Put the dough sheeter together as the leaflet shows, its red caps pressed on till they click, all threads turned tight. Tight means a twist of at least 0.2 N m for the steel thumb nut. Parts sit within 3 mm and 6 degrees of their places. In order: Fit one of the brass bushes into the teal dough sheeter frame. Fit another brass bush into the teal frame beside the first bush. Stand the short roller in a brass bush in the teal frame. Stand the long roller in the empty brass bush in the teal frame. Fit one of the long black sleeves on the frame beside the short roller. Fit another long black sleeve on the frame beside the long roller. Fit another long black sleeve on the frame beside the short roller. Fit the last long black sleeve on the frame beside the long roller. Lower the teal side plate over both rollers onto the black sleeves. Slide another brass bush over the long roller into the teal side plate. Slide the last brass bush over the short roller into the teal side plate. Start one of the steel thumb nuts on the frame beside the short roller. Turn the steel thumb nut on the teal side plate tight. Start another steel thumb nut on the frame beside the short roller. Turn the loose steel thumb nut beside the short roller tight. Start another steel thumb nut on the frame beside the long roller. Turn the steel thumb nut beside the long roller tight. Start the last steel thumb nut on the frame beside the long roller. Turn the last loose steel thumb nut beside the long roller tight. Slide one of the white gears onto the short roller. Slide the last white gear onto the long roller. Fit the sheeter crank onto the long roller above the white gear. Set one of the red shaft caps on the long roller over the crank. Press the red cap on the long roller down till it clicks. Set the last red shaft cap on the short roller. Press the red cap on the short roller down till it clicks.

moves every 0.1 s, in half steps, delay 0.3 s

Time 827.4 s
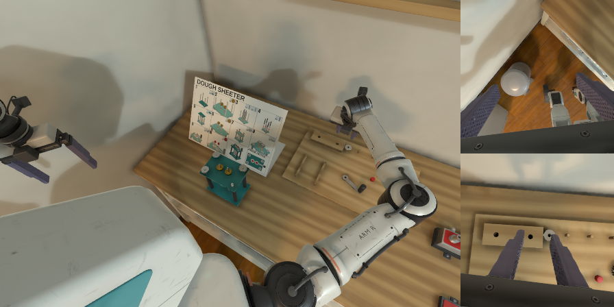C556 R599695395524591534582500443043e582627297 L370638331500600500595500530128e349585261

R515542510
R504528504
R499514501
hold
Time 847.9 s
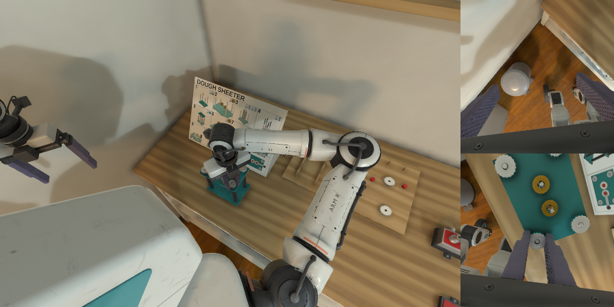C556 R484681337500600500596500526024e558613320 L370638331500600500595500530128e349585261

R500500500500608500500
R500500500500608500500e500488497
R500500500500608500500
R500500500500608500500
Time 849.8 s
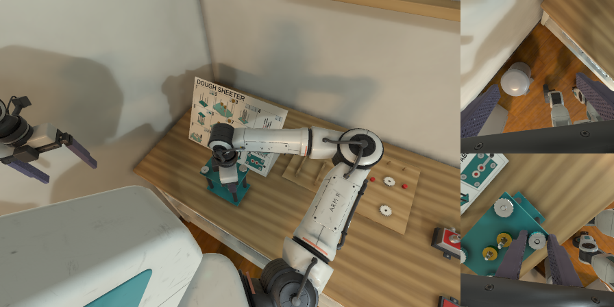C556 R484681337500600500511500401034e557611320 L370638331500600500595500530128e349585261

R500500500500392500500
R500500500500392500500e503504500
R500500500500392500500
R500500500500392500500
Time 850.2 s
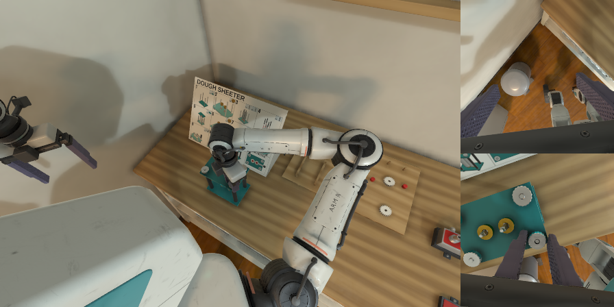C556 R484681337500600500569500428034e558612320 L370638331500600500595500530128e349585261

R500500500500392500500
R500500500501392501500e501500499
R500500500500392500500
R500500500500390500500
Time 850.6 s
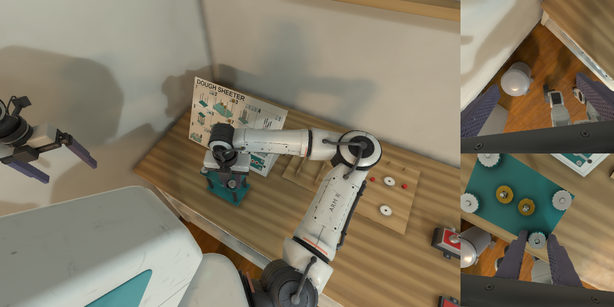C556 R484681337500600500600500492034e558613320 L370638331500600500595500530128e349585261

R500500500500390500500
R501500501500392500500
R500500500500392500500e500502500
R500500500500392500500
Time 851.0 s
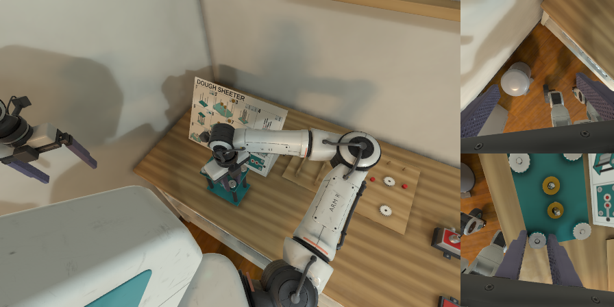C556 R484681337500600500565500576034e558615321 L370638331500600500595500530128e349585261

R500500500500392500500
R500500500500392500500
R500500500500392500500e499504501
R500500500500392500500
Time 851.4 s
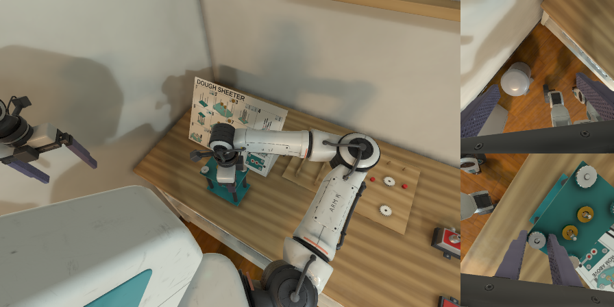C556 R484681337500600500497500600034e558616321 L370638331500600500595500530128e349585261

R500500500500392500500
R500500500500392500500
R500500500500392500500e500500500
R500500500501392499500
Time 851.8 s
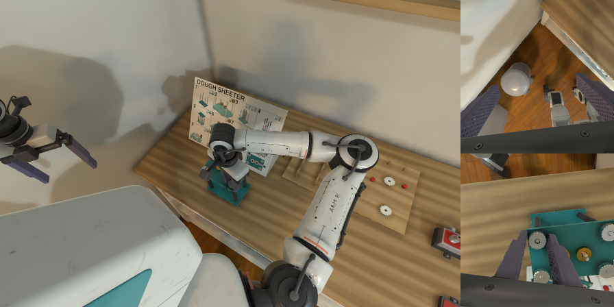C556 R484681337500600500418500557034e558618321 L370638331500600500595500530128e349585261

R500500500501392499500
R500500500500390500500
R500500500500390500500e500502500
R500500500500392500500
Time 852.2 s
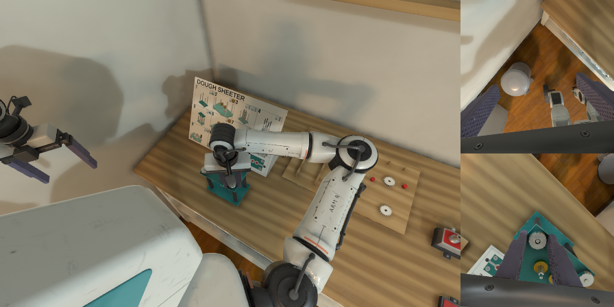C556 R484681337500600500401500488034e558618321 L370638331500600500595500530128e349585261

R500500500500400500500
R500500500500438500500
hold
R500500500501498499500
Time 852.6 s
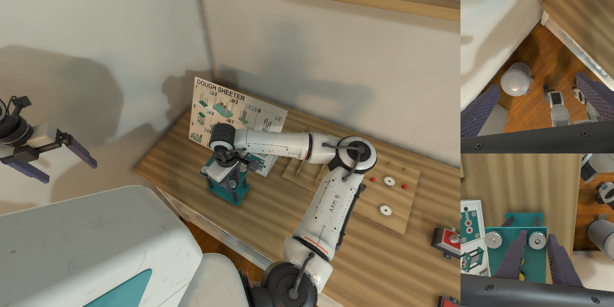C556 R484681337500600500451500413034e558620322 L370638331500600500595500530128e349585261

hold
R500500500500500500466
hold
hold
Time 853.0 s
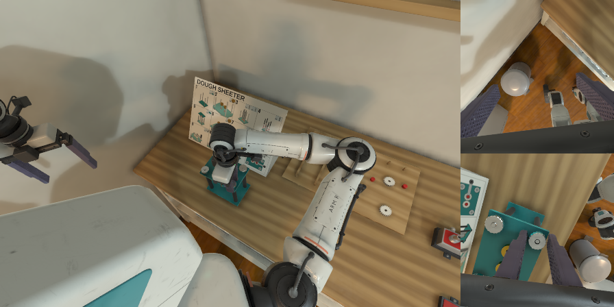C556 R484681337500600500468500405034e558620322 L370638331500600500595500530128e349585261

hold
hold
hold
R500500500500508500500
R500500500500546500500
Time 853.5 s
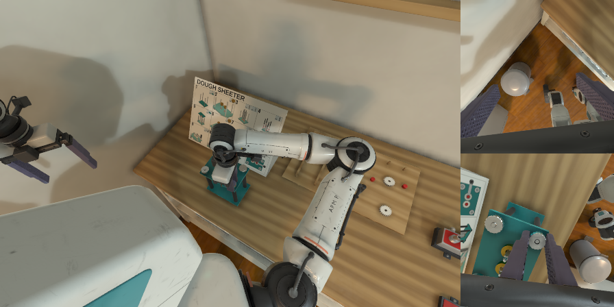C556 R484681337500600500468500405026e558620322 L370638331500600500595500530128e349585261

R500500500500588500500e501492499
R500500500500606500500
R500500500500608500500
R500500500500608500500e501492499
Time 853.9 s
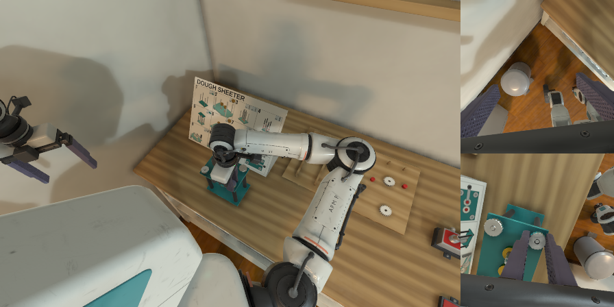C556 R484681337500600500453500412026e558620322 L370638331500600500595500530128e349585261

R501500501500608500500
R501500501500608500500
R501500501500608500500
R501500501500608500500e503490497
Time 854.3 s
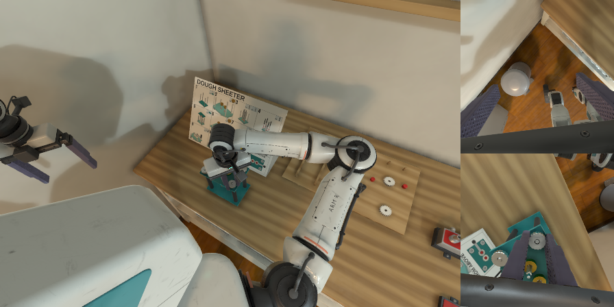C556 R484681337500600500403500474026e558619322 L370638331500600500595500530128e349585261

R501500501501610501500
R501500501501610501500
R501500501500608500500
R501500501500608500500e499490499
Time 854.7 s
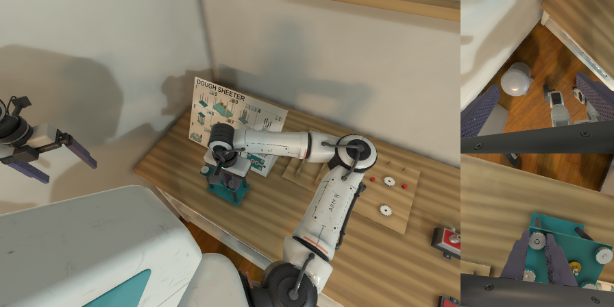C556 R484681337500600500422500562026e558617321 L370638331500600500595500530128e349585261

R501500501500608500500
R503500500500608500500
R503500500500608500500
R501500499500610500500e500488497
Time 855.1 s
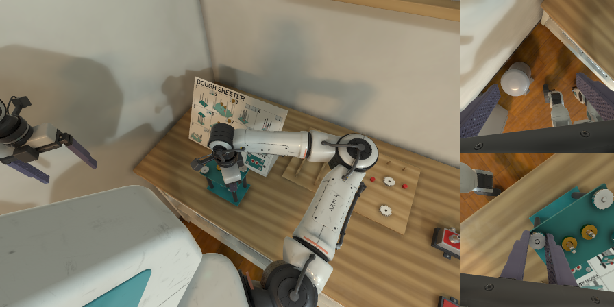C556 R484681337500600500484500599026e558616321 L370638331500600500595500530128e349585261

R501500499500610500500
R501500499500608500500
R501500499500608500500
R501500499500608500500
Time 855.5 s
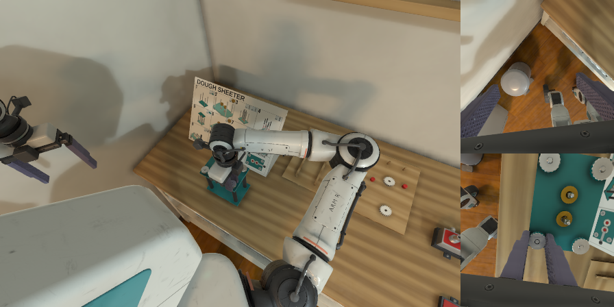C556 R484681337500600500570500571026e558614321 L370638331500600500595500530128e349585261

R501500499500608500500e500488497
R500500500500608500500
R500500500500608500500
R500500500499608501500
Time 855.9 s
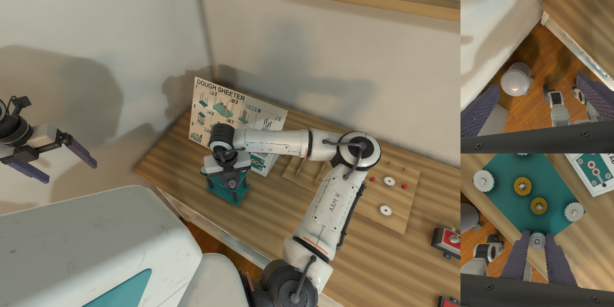C556 R484681337500600500600500496026e558613320 L370638331500600500595500530128e349585261

R500500500500608500500e499490499
R500500500500610500500
R500500500500602500500
R500500500500562500500
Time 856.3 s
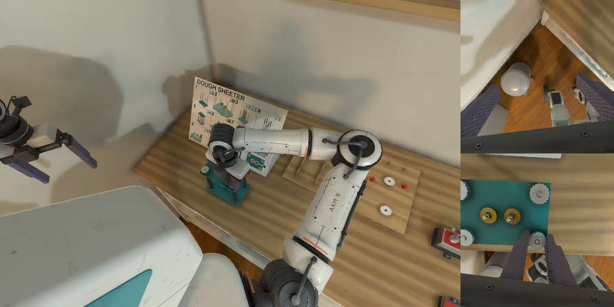C556 R484681337500600500572500431026e558612320 L370638331500600500595500530128e349585261

R500500500500520500500
hold
hold
R500500500500500500510
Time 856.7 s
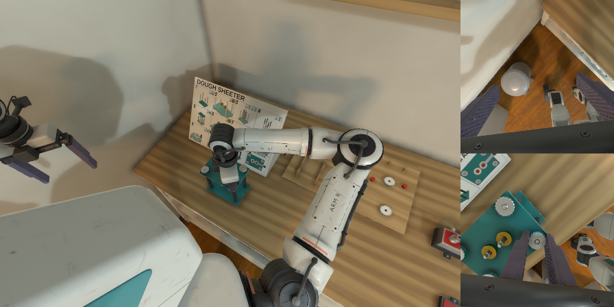C556 R484682337500600500511500401026e557611320 L370638331500600500595500530128e349585261

R500500500500500500508
hold
hold
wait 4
R500500500500476500500
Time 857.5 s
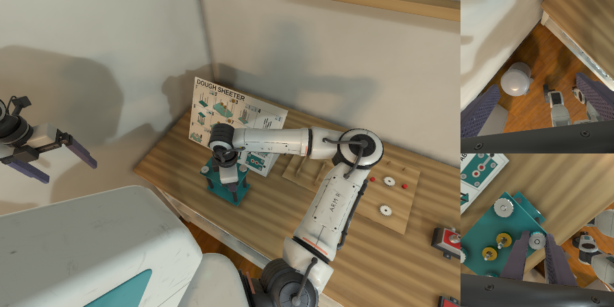C556 R484682337500600500510500401034e557611320 L370638331500600500595500530128e349585261

R500500500500432500500e500500500
R500500500500400500500
R500500500500392500500
R500500500500392500500
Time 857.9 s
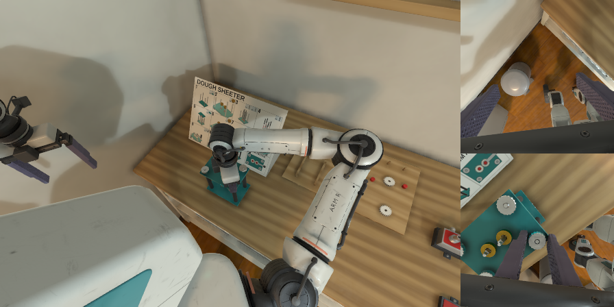C556 R484682337500600500525500403034e557611320 L370638331500600500595500530128e349585261

R500500500500392500500e503504500
R500500500500392500500
R500500500500392500500
R500500500500392500500
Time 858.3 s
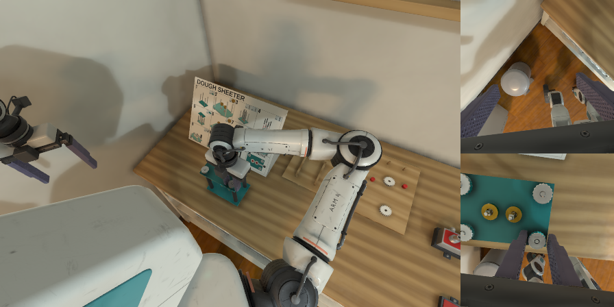C556 R484682337500600500588500453034e558613320 L370638331500600500595500530128e349585261

R500500500501392501500e501502499
R500500500500392500500
R500500500500392500500
R500500500500392500500
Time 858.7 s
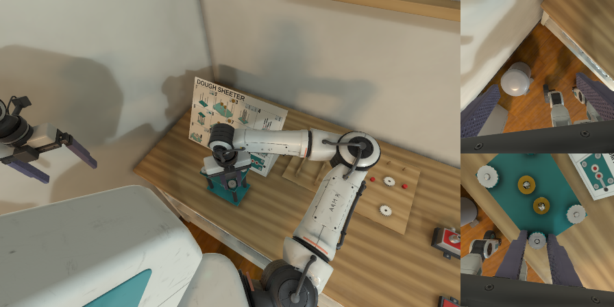C556 R484682337500600500594500534034e558614321 L370638331500600500595500530128e349585261

R500500500500392500500
R500500500500390500500e500502500
R500500500500390500500
R500500500500392500500
